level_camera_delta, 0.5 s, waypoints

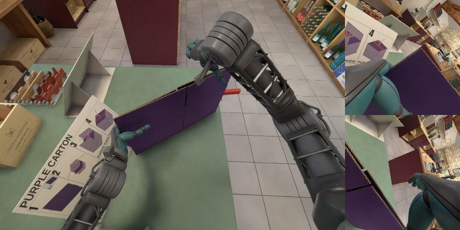R 116 355 398, 43 87 24, -56 5 83, 96, tips 15 -36 106, 21 130 107, 4 131 108, -13 131 104. L -129 496 275, 64 22 74, 76 -31 -57, 81, tips 15 1 125, 21 -95 126, 4 -95 125, -12 -95 121. Base. Head -25 58. Camera 754, 0 85 53, 100 0 0

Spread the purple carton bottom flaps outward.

R515496519490513529500t500500500i500500500m500500500r500500501 L500500500t500500500i500501499m500499500r500500500 B500500500
